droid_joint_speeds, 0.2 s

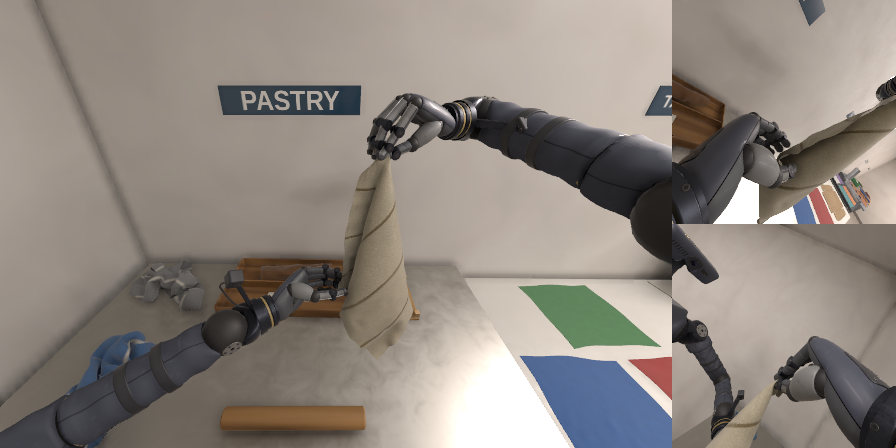R joints 116 24 -114 45 25 96 98, 545 -71 1412, -32 72 -62, -26 56 79, 0, tips 15 40 125, 20 49 125, 8 48 126, -12 47 122, -27 49 110. L joints 44 42 -56 111 46 -11 103, 543 -8 1151, -1 -100 0, -100 1 -1, 25, tips 14 -27 125, 21 -67 125, 4 -67 126, -13 -68 122, -28 -70 109. Torso joints 769. Base. Head 0 29. Camera 141 0 1507, 88 0 -48, 0 -100 0

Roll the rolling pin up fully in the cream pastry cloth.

[0.00, 0.00, 0.00, 0.00, 0.00, 0.00, 0.00, 1.00, 0.000, 0.000, 0.000, 0.000, 0.000, 0.000, 0.000, 0.000, 0.000, 0.000, 0.000, 0.000, 0.000, 0.000, 0.000, 0.00, 0.00, 0.00, 0.00, 0.00, 0.00, 0.00, 0.78, 0.004, -0.021, 0.000, 0.000, 0.011, 0.000, 0.000, 0.020, -0.002, 0.000, 0.015, 0.000, 0.000, 0.020, 0.000, 0.000, 0.000, 0.000, 0.00, 0.00, 0.00]
